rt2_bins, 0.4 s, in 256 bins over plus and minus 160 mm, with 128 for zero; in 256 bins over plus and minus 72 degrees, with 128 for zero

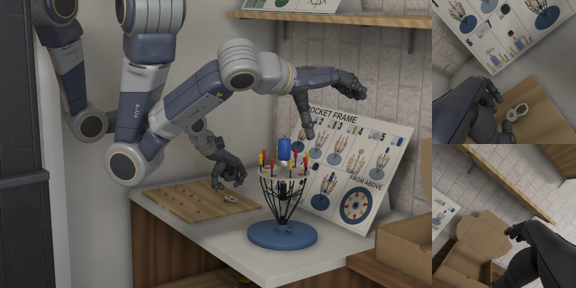R 380 -359 377, 57 -9 -82, 81 -14 58, 96, tips 15 -12 123, 21 106 124, 4 106 125, -13 107 122, -28 104 102. L 581 186 46, 0 0 -100, -100 10 0, 19, tips 16 -23 107, 17 -71 108, 6 -43 74, -10 -40 66, -22 -39 60. Base. Camera -487 -1110 597, 60 76 -24, 78 -62 0

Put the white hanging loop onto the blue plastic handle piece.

0 128 128 128 128 128 128 0 128 128 128 128 128 128 128 128 128 128 128 128 128 128 128 129 130 113 128 128 128 205 128 128 128 128 128 128 128 128 128 128 128 128 128 128 128 128 128 128
